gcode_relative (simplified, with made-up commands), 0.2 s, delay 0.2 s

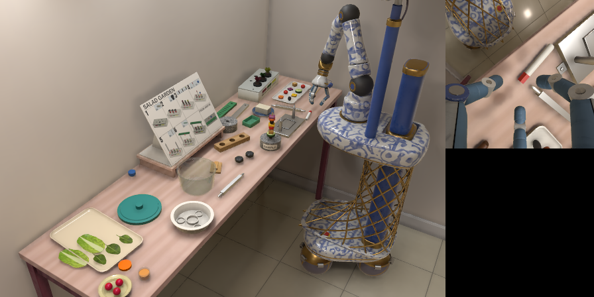R 328 -135 927, 3 35 -94, 90 39 17, 54, tips 0 -35 147, 30 17 146, -30 18 147. Base. Camera -441 2019 2074, 45 -70 -55, -84 -54 0

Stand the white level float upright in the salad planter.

G91 G1 X0.9 Y8.3 Z-2.5 A0.0 B0.0 C0.0 S32.8
M100 (thumb) 0.0 9.5 0.0
M100 (index) -8.1 -4.1 -0.9
M100 (middle) 8.3 -5.2 0.0
